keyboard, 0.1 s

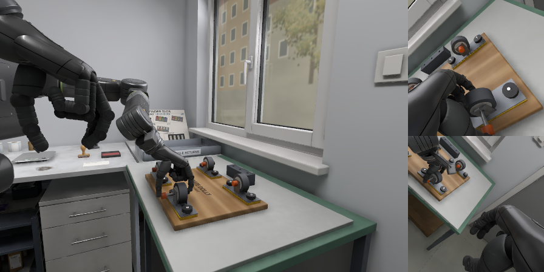R -180 51 280, 0 100 0, 82 0 58, 37, tips 15 21 124, 24 72 125, 6 73 125, -10 40 66, -22 39 59. L -78 252 594, 0 100 0, -90 1 -44, 54, tips 15 1 124, 15 -92 125, 6 -44 74, -10 -40 65, -21 -39 59. Base. Camera 335, 0 15 99, 100 -2 0

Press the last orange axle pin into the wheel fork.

R> x1 L> d1 w1 x54 thumb 2 -16 -8 index 2 14 -8 little 0 0 -1
